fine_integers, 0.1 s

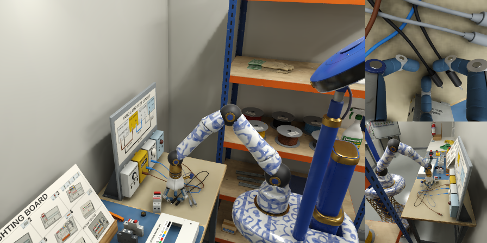R 517 65 -1, 0 0 -100, -30 95 0, 25, tips 0 -21 132, 18 10 132, -18 10 132. Base. Camera 119 1094 1013, 30 -84 -46, -94 -34 1
51694,6525,-93,-4796,31017,-20,2507,0,-2069,13235,1769,998,13205,-1773,1049,13226,0,0,0

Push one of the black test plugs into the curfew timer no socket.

51683,6543,-273,-4787,31011,-36,1672,0,-1679,13305,1427,854,13282,-1430,853,13307,21,0,0
